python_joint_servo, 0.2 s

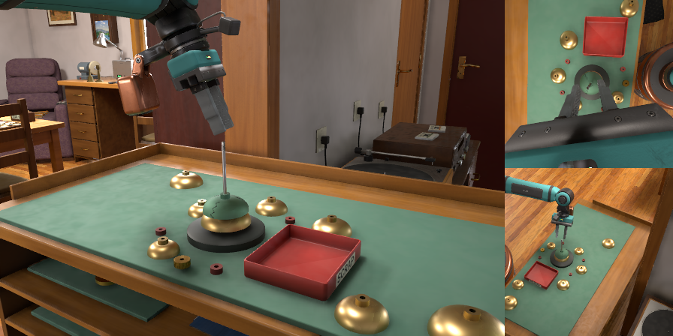R joints -10 6 84 -23 89 -93, 730 33 212, 8 -38 -92, -97 -23 0, 33. Camera 137 -337 341, 85 45 -28, 47 -89 -1
arm.servo_j([-0.178, 0.106, 1.464, -0.395, 1.552, -1.618])
arm.gripper.move(0.033)

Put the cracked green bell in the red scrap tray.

arm.servo_j([-0.181, 0.115, 1.462, -0.397, 1.545, -1.610])
